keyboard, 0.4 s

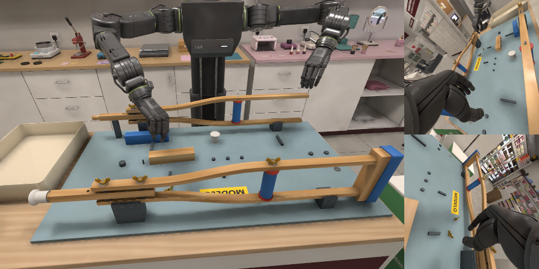R -135 371 546, -9 98 -19, 86 -2 -51, 7, tips 13 25 104, 13 53 105, 5 36 63, -8 33 55, -18 33 50. L 367 289 758, -1 100 0, 65 0 76, 40, tips 13 -13 104, 17 -66 106, 3 -66 106, -11 -67 102, -23 -68 92. Base. Camera 551, -1 55 83, 100 1 0

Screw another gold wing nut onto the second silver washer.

R> d8 f62 s43 k2 e11 x1
